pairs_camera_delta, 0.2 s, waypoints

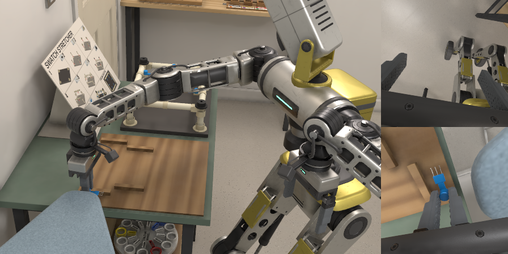R -279 164 1344, -5 85 53, -20 51 -83, 14. L 242 175 1058, -5 85 53, -40 -51 77, 110. Base. Camera 920, 5 -85 -53

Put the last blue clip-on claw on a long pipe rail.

R: position x=+20 y=-90 z=+47 rotation rx=-0.2 ry=-0.1 rz=+0.2 grip=-14 | L: position x=+0 y=+0 z=+0 | base forward=+0 left=+0 turn_left=+0.0
